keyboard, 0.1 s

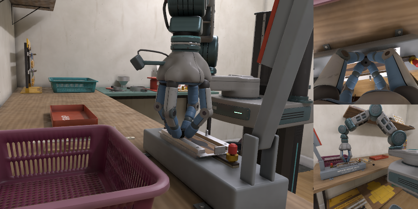R 56 131 535, 0 100 0, 54 0 84, 18, tips 0 -18 158, 18 0 157, 0 19 157, -18 0 157. Camera 230, 1 15 99, 100 -3 0

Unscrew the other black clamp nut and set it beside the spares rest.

> x15 thumb 0 -3 2 index 4 0 2 middle 0 4 2 ring -5 0 3
